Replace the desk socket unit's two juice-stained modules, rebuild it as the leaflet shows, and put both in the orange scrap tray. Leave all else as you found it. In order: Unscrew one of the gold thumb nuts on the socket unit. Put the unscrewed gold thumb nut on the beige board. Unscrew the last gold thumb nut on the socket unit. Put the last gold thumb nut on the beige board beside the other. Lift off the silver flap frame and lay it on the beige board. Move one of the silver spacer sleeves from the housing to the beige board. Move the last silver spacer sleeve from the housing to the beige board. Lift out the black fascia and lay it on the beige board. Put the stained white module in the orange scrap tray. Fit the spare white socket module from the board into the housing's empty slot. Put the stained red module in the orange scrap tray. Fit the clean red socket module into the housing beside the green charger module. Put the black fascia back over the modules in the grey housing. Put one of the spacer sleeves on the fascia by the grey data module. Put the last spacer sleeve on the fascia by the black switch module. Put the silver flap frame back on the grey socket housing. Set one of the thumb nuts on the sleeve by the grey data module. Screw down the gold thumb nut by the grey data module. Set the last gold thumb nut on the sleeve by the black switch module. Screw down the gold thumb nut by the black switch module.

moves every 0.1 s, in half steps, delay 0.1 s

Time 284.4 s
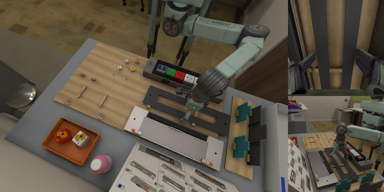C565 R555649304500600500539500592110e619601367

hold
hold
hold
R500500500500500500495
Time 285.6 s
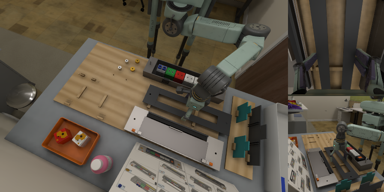C565 R555646304500600500539500592103e619600367

R501426536
R500426556
R500432573e513462546
R501444581e515468552
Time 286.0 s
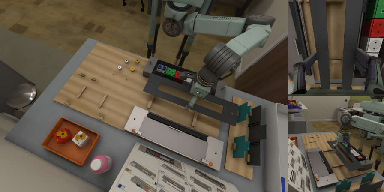C565 R555631313500600499539501592103e619593372

R502452589
R501462592
R501484592
R500510584
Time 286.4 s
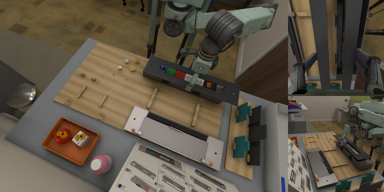C565 R555622331500600499539501592103e623588383

R501524564
R500524539
R500520517
R500516504
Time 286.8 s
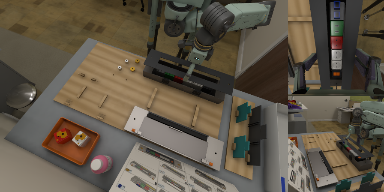C565 R555626343500600500539500592103e627590391

R500510500
hold
hold
hold
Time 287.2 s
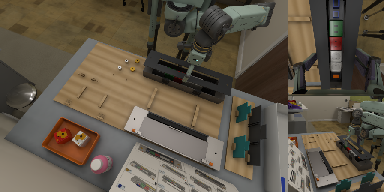C565 R555628343500600500539500592103e628591392

hold
R500502500
R500506500
R500508500
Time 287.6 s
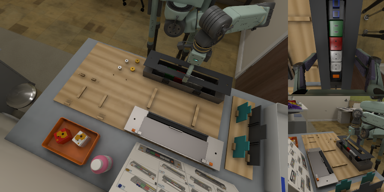C565 R555628343500600500539500592103e628592392

R500510500
R500512500
R500512500
R500510500
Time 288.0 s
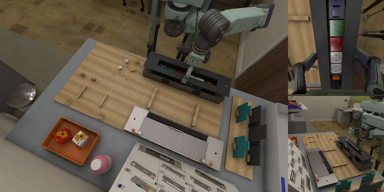C565 R555631343500600500539500592103e628593392

R499510498
R499508498
R498504501
R499502503e500494506
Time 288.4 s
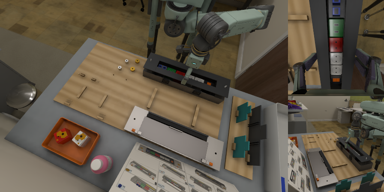C565 R555633343500600500539500592103e628594391

R501502504
R503502503
R504500499
R503500497
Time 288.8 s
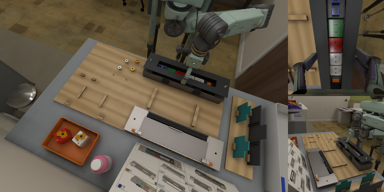C565 R555633343500600500539500592103e629593392

R499500496
hold
R498500501
R499502503
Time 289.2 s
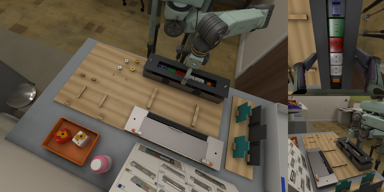C565 R556633343500600500539500592103e628593392

hold
R500502500
hold
hold
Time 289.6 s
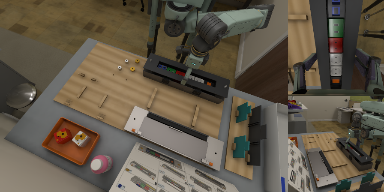C565 R555634343500600500539500592103e629593392

hold
R500500500
R500504500
R500506500
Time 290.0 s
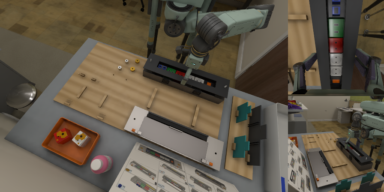C565 R555634343500600500539500592103e629594392

R501508502
R501510502
R500512500
R500510500
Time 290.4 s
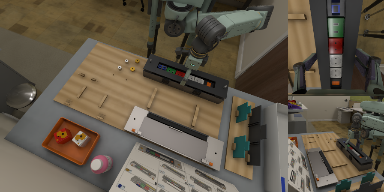C565 R555636343500600500539500592103e629594392

R500510500
R500510500
R500512500
R500510500
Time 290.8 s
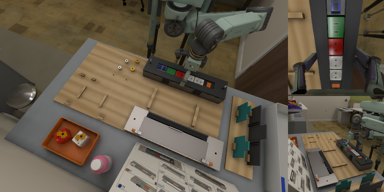C565 R555638343500600500539500592103e629596392

R500508500
hold
R500504500
hold
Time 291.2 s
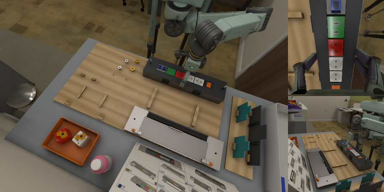C565 R555639343500600500539501592103e630596392

hold
R500500500500500500500
hold
hold
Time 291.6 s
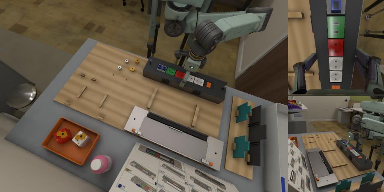C565 R555639343500600499539501592103e630596392

hold
R500500500500500500510
hold
hold
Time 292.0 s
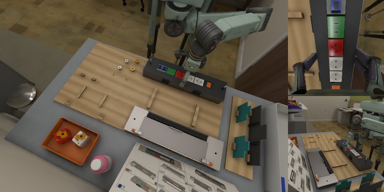C565 R555639343500600499539501592106e630596392

hold
hold
hold
R500490500
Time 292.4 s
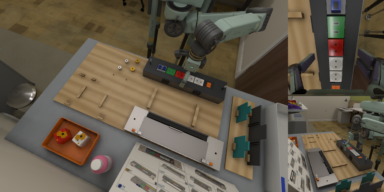C565 R555639343500600499539501592113e630596392

R496480501502500499460
R476470505502500499460
R449464511500500500460
R423462517500500500460
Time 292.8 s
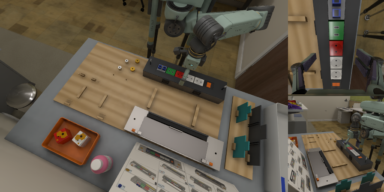C565 R552635344500600500539500592104e628594391

R409466520500500500460
R401468521500500500460
R399468521500500500460e439460423
R399468521501500502460e432484406
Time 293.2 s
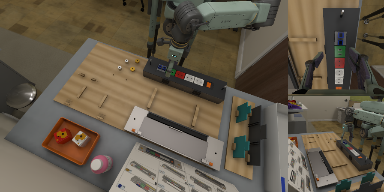C565 R533627348501600500539500592069e619582379

R399472521501500502466e424496403
R399482521e414500404
R393492523e404502406
R396506520e402506415
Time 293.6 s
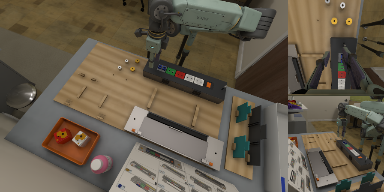C565 R512622353501600500539500592032e602579359

R397516522e396520418
R401530521e399514436
R405540519e402518445
R409542520e402524452
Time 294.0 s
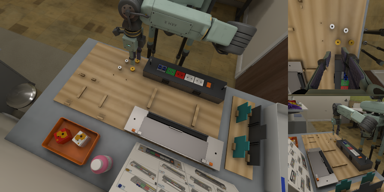C565 R490626357501600500538499592030e580581343

R413544518e407520463
R428542514
R452534510
R478526504
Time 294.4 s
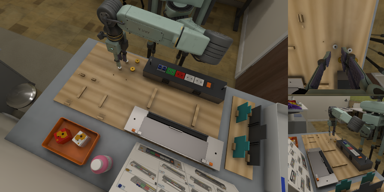C565 R474635361501600500539499592030e561584335

R494518500
R501510497
R501504497501500502500
hold
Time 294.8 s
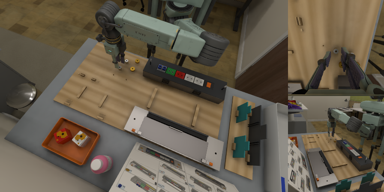C565 R472638361501600500539500592030e558585334

R500502500
hold
hold
hold
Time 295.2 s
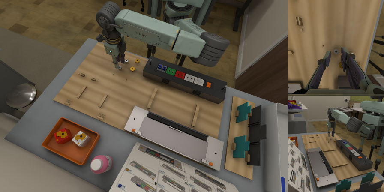C565 R472639361500600500539500592030e558585334

R500508500
R500518500
R500530500
R500536500
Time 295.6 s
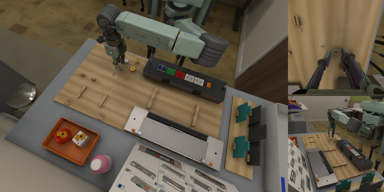C565 R472641361500600500539500592030e558586334

R500532500
R500524500
R500512500
hold
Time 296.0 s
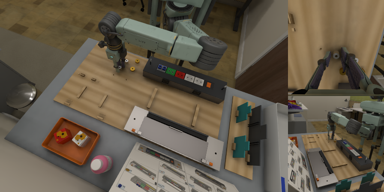C565 R472647361500600500539500592030e558588333

hold
R502500499500500500480
hold
R500500500
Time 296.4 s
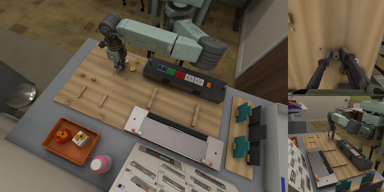C565 R472647361500600500539500592026e558589333

hold
hold
hold
R500500500500500500494
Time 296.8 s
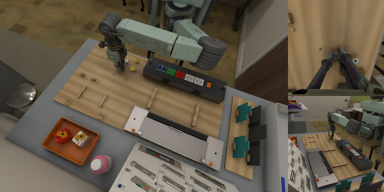C565 R472647361500600500539500592015e558589333

hold
hold
hold
hold
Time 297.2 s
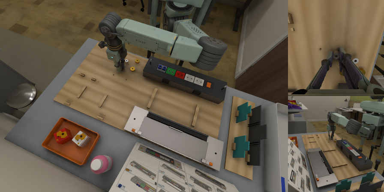C565 R472647361500600500539500592015e558589333

R500492500
R504482499
R519464499
R539448500
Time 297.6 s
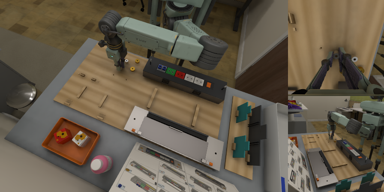C565 R473645361500600500539500592015e559588333

R558432499
R568426500
R573422500
R575424499
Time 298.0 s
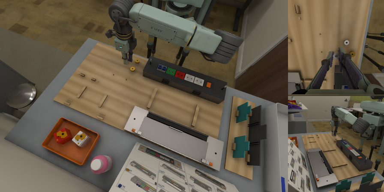C565 R485630361499600500539500592015e570585337

R575432499
R577446499
R581478499
R584506500
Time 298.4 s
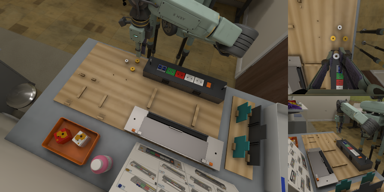C565 R501617361499600500539501592015e584584343

R564522499e565524531
R539526500e550500535
R517524500e526492524
R504516500
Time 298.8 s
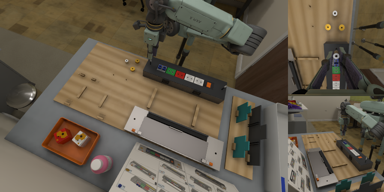C565 R513622361500600500539500592015e598588350

R500508500
hold
hold
hold
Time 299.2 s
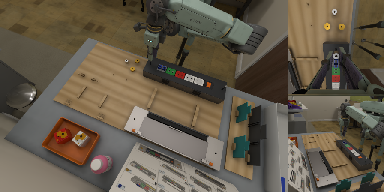C565 R513623361500600500539500592015e599588351

R500502500
R500504500
R500508500
R500510500
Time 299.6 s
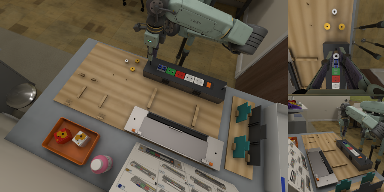C565 R513624361500600500539500592015e599588351

R500510500
R500508500
R499508498
R499508498
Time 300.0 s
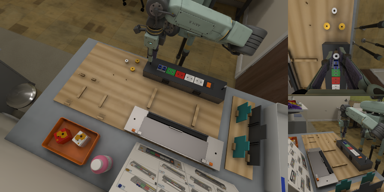C565 R513626361500600500539500592015e599589350

R500508500
R500508500
R500508500
hold
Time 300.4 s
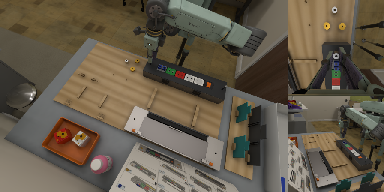C565 R513628361500600500539500592015e599590350

R501502502
R501502502
hold
R502502499
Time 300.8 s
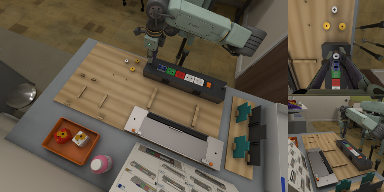C565 R513628361500600500539500592015e599590350

R501504497
hold
hold
R498500501
